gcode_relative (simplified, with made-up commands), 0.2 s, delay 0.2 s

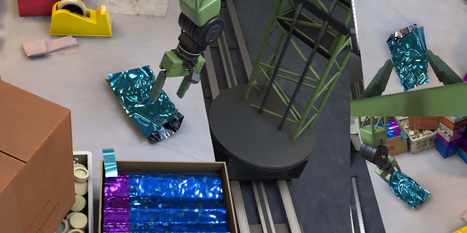R 681 35 859, 28 -4 -96, 95 -15 29, 84. Base. Camera 1372 685 1821, -51 -44 -74, -75 65 13

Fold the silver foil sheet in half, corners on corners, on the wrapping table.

G91 G1 X-4.1 Y11.0 Z-18.5 A-1.2 B-6.4 C-0.3 S84.0
